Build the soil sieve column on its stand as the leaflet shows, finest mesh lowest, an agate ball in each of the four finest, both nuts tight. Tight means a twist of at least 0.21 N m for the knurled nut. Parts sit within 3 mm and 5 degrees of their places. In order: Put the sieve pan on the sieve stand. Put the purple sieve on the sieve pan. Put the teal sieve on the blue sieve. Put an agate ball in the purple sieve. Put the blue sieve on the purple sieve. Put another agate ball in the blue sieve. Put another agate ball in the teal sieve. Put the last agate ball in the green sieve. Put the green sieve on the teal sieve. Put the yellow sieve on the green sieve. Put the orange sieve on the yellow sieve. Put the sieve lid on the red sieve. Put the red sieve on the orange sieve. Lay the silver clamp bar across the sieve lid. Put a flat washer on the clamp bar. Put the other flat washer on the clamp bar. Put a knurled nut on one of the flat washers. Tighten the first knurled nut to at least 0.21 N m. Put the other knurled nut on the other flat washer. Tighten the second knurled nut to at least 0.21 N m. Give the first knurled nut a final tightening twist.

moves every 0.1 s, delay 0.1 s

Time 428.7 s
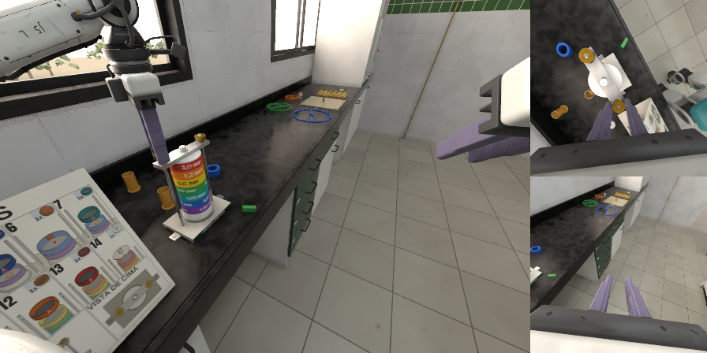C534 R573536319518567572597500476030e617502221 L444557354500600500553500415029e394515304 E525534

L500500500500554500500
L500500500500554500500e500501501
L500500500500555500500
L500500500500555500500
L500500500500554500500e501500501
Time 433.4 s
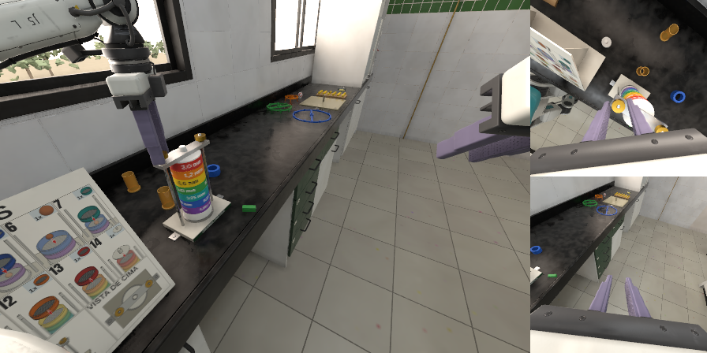C534 R573535319518567572597500476030e617502221 L444557354500600500470500595039e395510302 E525534

L501500500500485500500
L500500500500497500500
L500500500500507500500
L500500500500526500500
L500500500500545500493
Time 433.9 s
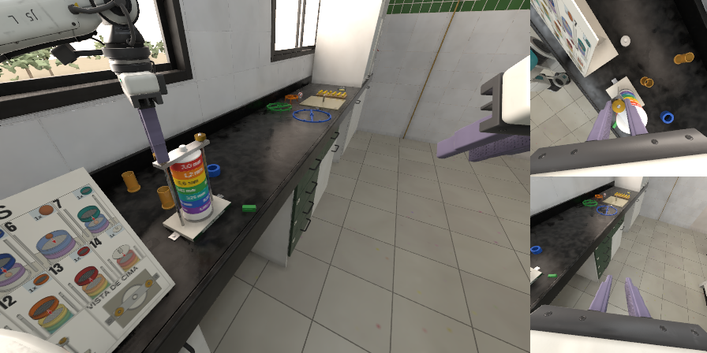C534 R573535319518567572597500476030e617502221 L444557354500600500449500586028e395508301 E525534

L500500500500553500504
L500500500500554500500
L500500500500554500500
L500500500500554500500
L500500500500554500500e500501501
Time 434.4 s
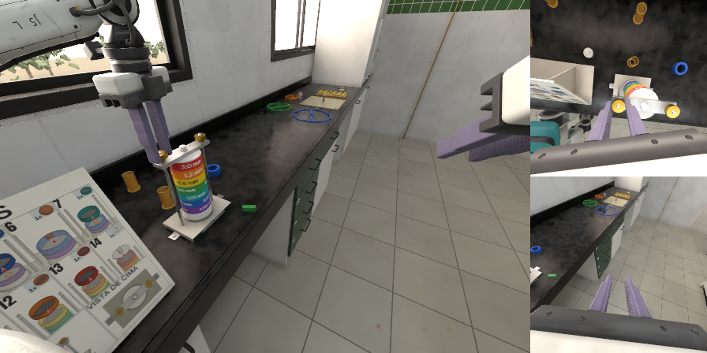C534 R573535319518567572597500476030e617502221 L445557354500600500535500594028e395511302 E525534

L500500500500554500500
L500500500500554500500
L500500500500554500500
L500500501500554500500e500500500
L500500501500554500500
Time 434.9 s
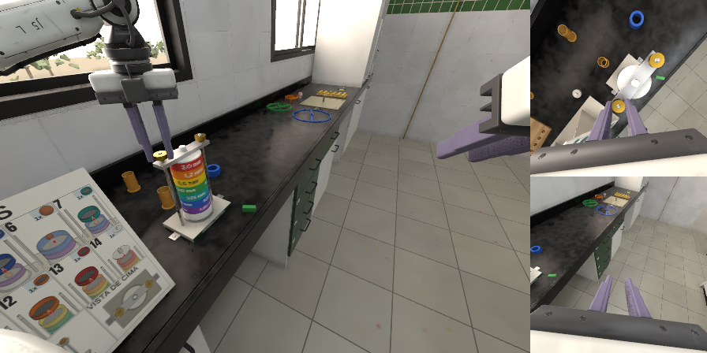C534 R573536319518567572597500476030e617502221 L444557354500600500598500520028e394513303 E525534

L500500501500554500500
L500500501500554500500e500501500
L500500500500554500500
L500500500500554500500
L500500500500554500500
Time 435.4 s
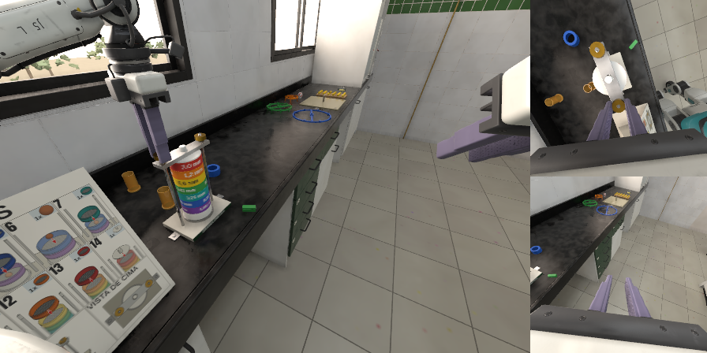C534 R573535319518567572597500476030e617502221 L444557354500600500569500427028e394513304 E525534

L500499500500554500500e500501501
L500499500500554500500
L500499500500555500500
L500499500500555500500e500502501
L500499500500554500500
